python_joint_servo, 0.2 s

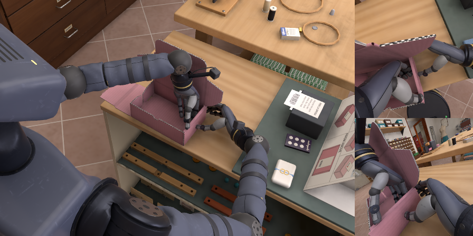R joints 38 29 -44 60 128 -48 -27, 608 -91 842, -21 88 -43, 93 31 18, 60, tips 15 9 125, 21 85 125, 4 85 125, -13 85 121, -27 87 109. L joints 63 1 -63 60 59 -88 67, 556 -78 860, -55 -32 -77, -78 -12 61, 61, tips 15 -8 124, 17 -84 125, 4 -84 125, -12 -83 121, -27 -84 109. Torso joints 687. Base. Camera -100 -395 1800, 54 30 -78, 52 -86 3
right.servo_j([0.669, 0.511, -0.774, 1.049, 2.228, -0.843, -0.467])
right.gripper.move(0.060)
right.move_thumb(0.015, 0.009, 0.125)
right.move_index(0.021, 0.085, 0.125)
right.move_middle(0.004, 0.085, 0.125)
right.move_ring(-0.013, 0.085, 0.121)
right.move_little(-0.027, 0.087, 0.109)
left.servo_j([1.103, 0.019, -1.106, 1.049, 1.034, -1.528, 1.173])
left.gripper.move(0.061)
left.move_thumb(0.015, -0.008, 0.124)
left.move_index(0.017, -0.084, 0.125)
left.move_middle(0.004, -0.084, 0.125)
left.move_ring(-0.012, -0.083, 0.121)
left.move_little(-0.027, -0.084, 0.109)
torso.move(0.687)
base.move(0.000, 0.000, 0.000)

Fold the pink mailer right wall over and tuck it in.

right.servo_j([0.663, 0.505, -0.774, 1.061, 2.228, -0.829, -0.464])
right.gripper.move(0.046)
right.move_thumb(0.020, 0.018, 0.124)
right.move_index(0.022, 0.079, 0.125)
right.move_middle(0.004, 0.084, 0.125)
left.servo_j([1.095, 0.013, -1.108, 1.043, 1.038, -1.513, 1.159])
left.gripper.move(0.058)
left.move_thumb(0.015, -0.013, 0.124)
left.move_index(0.021, -0.085, 0.125)
left.move_ring(-0.012, -0.081, 0.121)
